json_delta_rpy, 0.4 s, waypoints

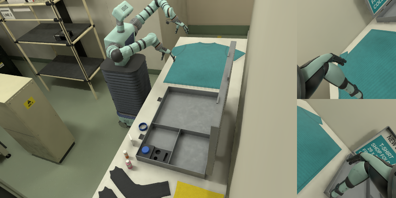R 539 -203 269, 0 0 -100, 100 0 0, 81, tips 13 -10 103, 18 89 104, 3 90 105. L 538 207 275, 0 0 -100, -100 0 0, 81, tips 13 10 103, 18 -89 104, 3 -90 105. Base. Camera 1038 -1480 1173, -37 63 -68, 92 35 -17

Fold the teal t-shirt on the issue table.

{"right": {"position": {"x": -0.3, "y": -0.6, "z": 0.0}, "rotation": {"roll": 0.1, "pitch": -0.1, "yaw": 0.0}}, "left": {"position": {"x": -0.3, "y": -0.7, "z": 0.3}, "rotation": {"roll": 0.1, "pitch": 0.0, "yaw": 0.0}}, "base": {"forward": 11.6, "left": 91.7, "turn_left": -0.7}}
